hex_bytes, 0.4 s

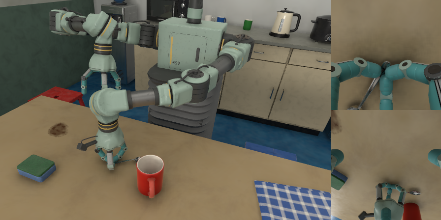R -215 388 737, -7 98 -16, 98 4 -19, 125, tips 0 -70 146, 61 35 147, -61 35 147. L -155 559 561, 0 100 0, -94 0 35, 4, tips 0 8 132, 13 -8 133, -7 -3 132. Camera 1301, 3 52 86, 100 -5 0

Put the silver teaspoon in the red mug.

8067FF7FC8008008011E78008008008008008008008008007F48066CE800800801FFF800800800800800800800800800
